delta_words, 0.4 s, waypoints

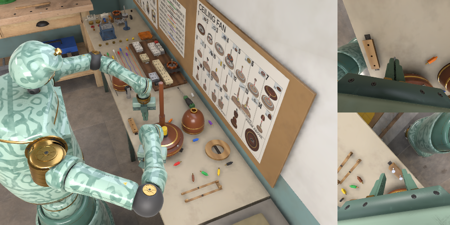R -69 1004 706, 0 100 0, -99 0 14, 45. L -125 1053 1051, 0 100 -1, 100 0 3, 2. Base. Camera 1103, 0 70 72, 100 1 0

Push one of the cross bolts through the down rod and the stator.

R right 1 down 10 away 2 ccw 2 close 15 L right 0 close 2 B500500500
